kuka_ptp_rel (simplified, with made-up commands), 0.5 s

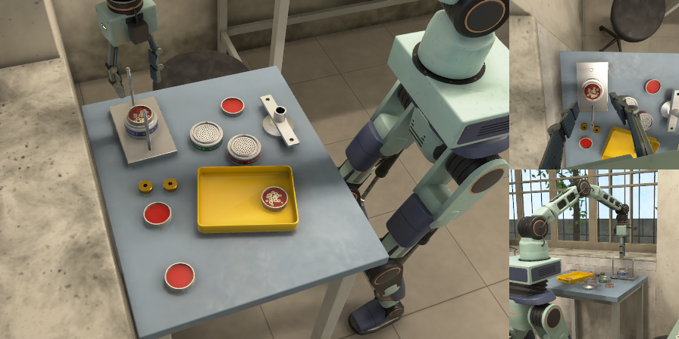R joints 12 53 -7 61 6 67 54, 649 -171 159, 0 0 -100, -95 -31 0, 71. Torso joints 404. Base. Camera 733 699 929, -24 -58 -78, -95 32 5

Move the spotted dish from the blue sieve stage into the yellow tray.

PTP_REL {A1 0.20, A2 5.40, A3 0.23, A4 0.54, A5 0.53, A6 -5.91, A7 -0.35}
